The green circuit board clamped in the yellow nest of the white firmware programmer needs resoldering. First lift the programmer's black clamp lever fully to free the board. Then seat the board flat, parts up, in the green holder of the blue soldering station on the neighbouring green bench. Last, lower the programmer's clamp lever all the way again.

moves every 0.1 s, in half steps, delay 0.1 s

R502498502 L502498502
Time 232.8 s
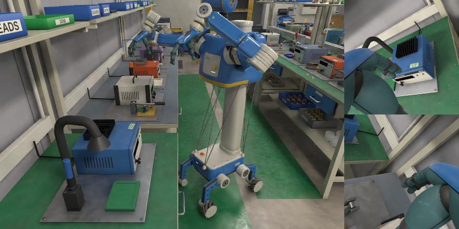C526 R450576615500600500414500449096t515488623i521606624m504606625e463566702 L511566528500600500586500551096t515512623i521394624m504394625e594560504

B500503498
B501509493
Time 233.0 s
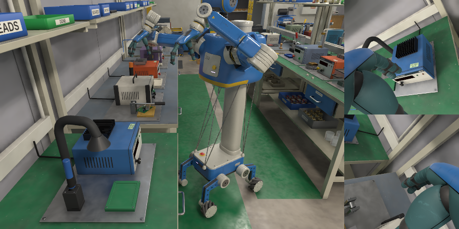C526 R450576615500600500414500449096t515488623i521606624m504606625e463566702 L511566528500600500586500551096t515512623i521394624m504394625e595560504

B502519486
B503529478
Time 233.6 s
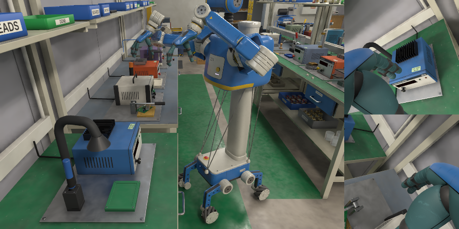C526 R457576611500600500408500460096t515488623i521606624m504606625e479566694 L507566517500600500592500540096t515512623i521394624m504394625e587560482

B509563452
B509567449
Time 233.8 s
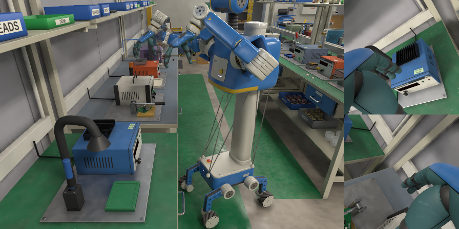C526 R460576607500600500406500466096t515488623i521606624m504606625e488566689 L503566510500600500594500533096t515512623i521394624m504394625e581560470

B509569448
B510570448
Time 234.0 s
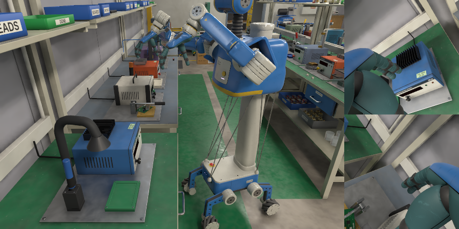C526 R463576605500600500404500472096t515488623i521606624m504606625e493566686 L500566505500600500596500528096t515512623i521394624m504394625e577560464

B510568449
L500498500 B510567449
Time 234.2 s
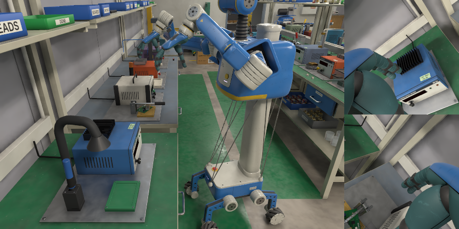C526 R466576600500600500402500480096t515488623i521606624m504606625e503566680 L496566498500600500598500520096t515512623i521394624m504394625e569560452

B509563452
B508558456
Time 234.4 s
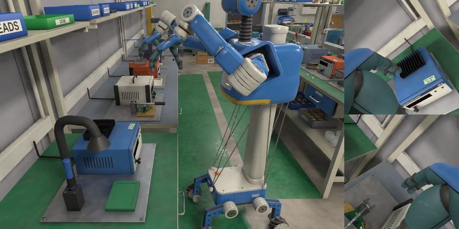C526 R469576596500600500401500487096t515488623i521606624m504606625e512566673 L491566492500600500599500513096t515512623i521394624m504394625e560560440

B506552461
B505545466
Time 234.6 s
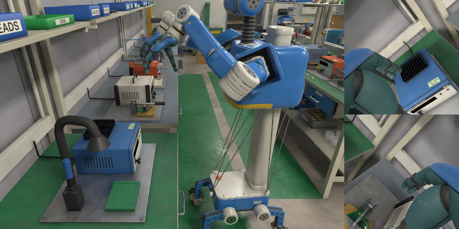C526 R471576592500600500400500493096t515488623i521606624m504606625e519566666 L486566486500600500600500506096t515512623i521394624m504394625e551560431

B505537472
B504528479
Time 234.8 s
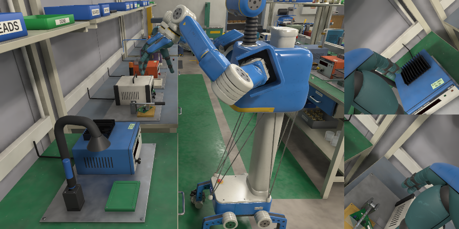C526 R472576589500600500400500498096t515488623i521606624m504606625e525566660 L483566483500600501600500502096t515512623i521394624m504394625e544560423

B502519486
B500508493
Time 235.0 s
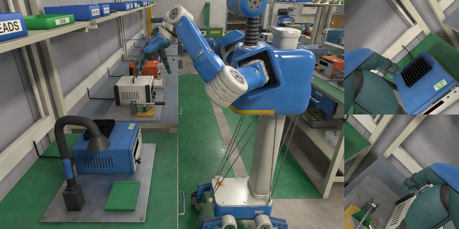C526 R473576587500600500400500501096t515488623i521606624m504606625e529566656 L480566481500600500600500498096t515512623i521394624m504394625e538560418

hold
hold
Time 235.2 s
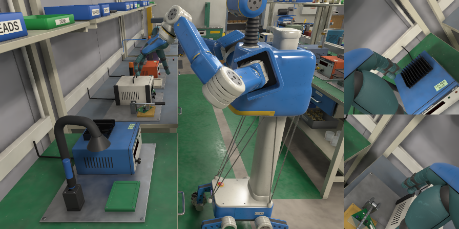C526 R473576587500600500400500502096t515488623i521606624m504606625e530566656 L479566481500600500600500498096t515512623i521394624m504394625e537560418

hold
hold
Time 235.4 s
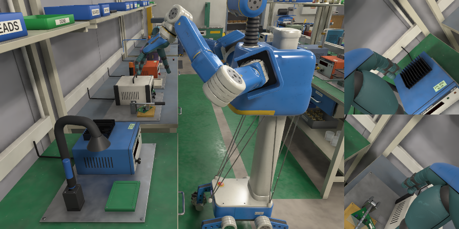C526 R474576589500600500400500502096t515488623i521606624m504606625e530566656 L480566483500600500600500498096t515512623i521394624m504394625e537560418

hold
hold
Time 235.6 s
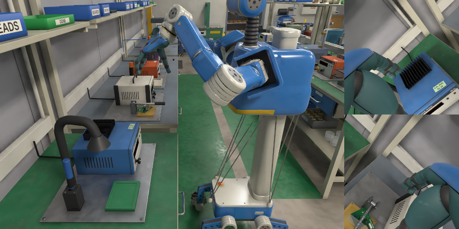C526 R473576589500600500400500502096t515488623i521606624m504606625e530566655 L480566483500600500600500498096t515512623i521394624m504394625e538560418

hold
hold
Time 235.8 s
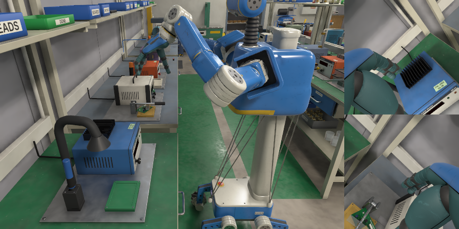C526 R473576588500600500400500502096t515488623i521606624m504606625e529566655 L480566481500600500600500498096t515512623i521394624m504394625e538560418

hold
hold
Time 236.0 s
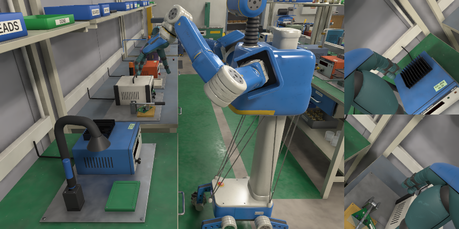C526 R473576588500600500400500502096t515488623i521606624m504606625e529566655 L480566482500600500600500498096t515512623i521394624m504394625e538560418

R505510503498506502500t500502501i500498501m500498500e509494507
R506522503497514505500t500512501i500488501m500488500e521488517
